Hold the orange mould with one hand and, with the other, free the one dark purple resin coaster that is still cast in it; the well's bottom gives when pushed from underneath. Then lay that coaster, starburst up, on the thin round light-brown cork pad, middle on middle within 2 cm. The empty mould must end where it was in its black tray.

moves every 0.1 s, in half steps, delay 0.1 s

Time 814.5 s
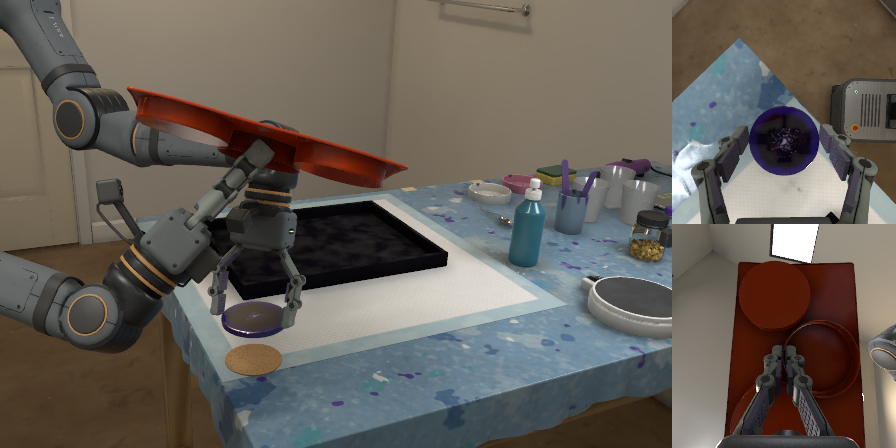C521 R478547421564433536489539592003e366566425 L474610450490594467404501530089e407558505

L499562502500500500500
L497558503
L496544505
L497526503
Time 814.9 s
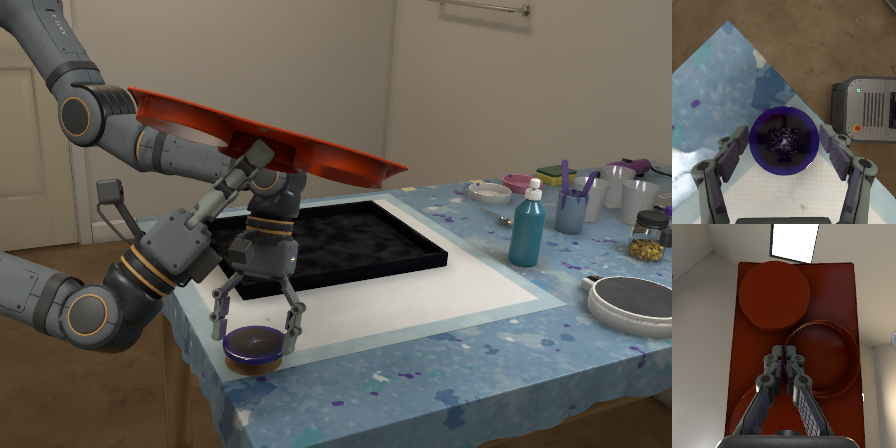C521 R478547421565433536489539592003e366566425 L475621450489594468405499530089e409556505

L497510503501500498517
L497500501
hold
hold
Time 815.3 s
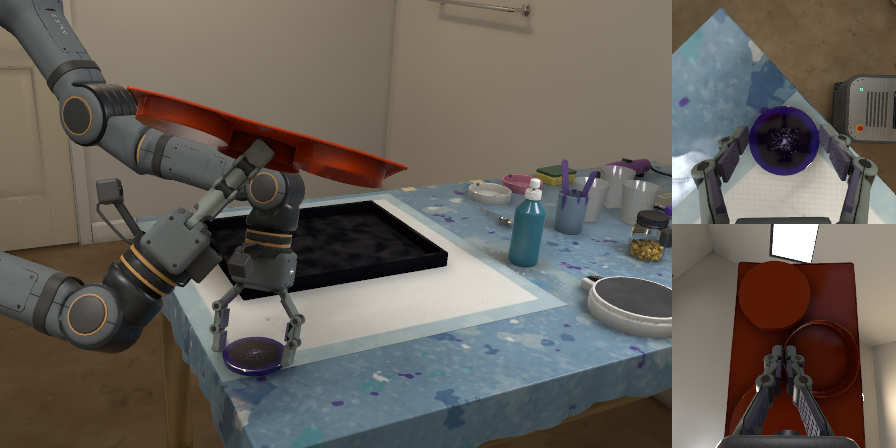C521 R478547422564433536489539592003e366566425 L474625450490594468405500530089e409556505

hold
hold
hold
hold
